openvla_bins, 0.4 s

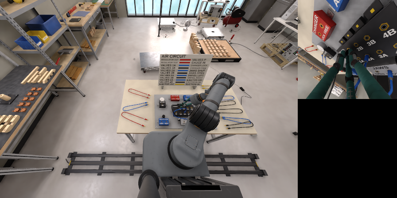R 339 73 1026, -54 41 73, 83 36 42, 15. Base. Head 0 57. Camera 971, 0 -54 -84

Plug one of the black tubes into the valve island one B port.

127 133 135 128 128 128 0 128 128 128 128 128
